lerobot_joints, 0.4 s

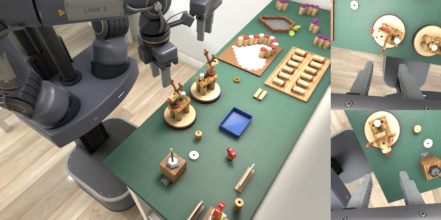R joints -27 35 21 82 -26 82 -15, 417 32 237, 0 0 -100, 93 -37 0, 42. L joints -7 12 -1 90 -20 81 10, 433 251 255, 0 0 -100, 0 -100 0, 39. Torso joints 464. Base. Camera 728 -339 685, -40 49 -77, 82 56 -8
{"right_j1.pos": -26.8, "right_j2.pos": 34.5, "right_j3.pos": 20.9, "right_j4.pos": 81.8, "right_j5.pos": -25.7, "right_j6.pos": 81.8, "right_j7.pos": -14.9, "right_grip.pos": 38, "left_j1.pos": -7.5, "left_j2.pos": 11.8, "left_j3.pos": -0.7, "left_j4.pos": 90.3, "left_j5.pos": -20.0, "left_j6.pos": 81.0, "left_j7.pos": 10.4, "left_grip.pos": 35, "t1.pos": 463.6, "forward.pos": 0.0, "left.pos": 0.0, "turn_left.pos": 0.0}

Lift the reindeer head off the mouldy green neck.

{"right_j1.pos": -27.6, "right_j2.pos": 41.2, "right_j3.pos": 23.1, "right_j4.pos": 77.9, "right_j5.pos": -29.1, "right_j6.pos": 80.7, "right_j7.pos": -27.0, "right_grip.pos": 37, "left_j1.pos": -7.5, "left_j2.pos": 11.7, "left_j3.pos": -0.7, "left_j4.pos": 90.4, "left_j5.pos": -19.9, "left_j6.pos": 81.0, "left_j7.pos": 10.4, "left_grip.pos": 35, "t1.pos": 463.6, "forward.pos": 0.0, "left.pos": 0.0, "turn_left.pos": 0.0}
